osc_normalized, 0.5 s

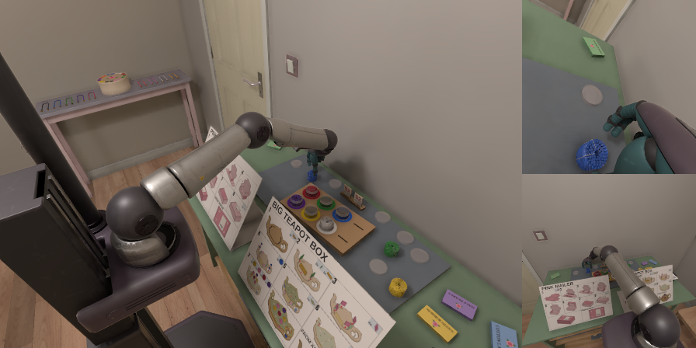R 744 228 72, -1 0 -100, 46 89 0, 55, tips 15 12 124, 24 82 126, 7 82 125, -10 40 66, -21 39 60. Base. Camera 113 -509 816, 36 70 -62, 86 -50 -7

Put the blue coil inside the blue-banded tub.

[0.003, -0.003, -0.089, 0.000, 0.000, 0.000, -0.08, 0.000, 0.020, 0.000, 0.000, -0.020, 0.000, 0.000, -0.020, 0.000, 0.000, 0.000, 0.000, 0.000, 0.000, 0.000, 0.000, 0.000, 0.000]
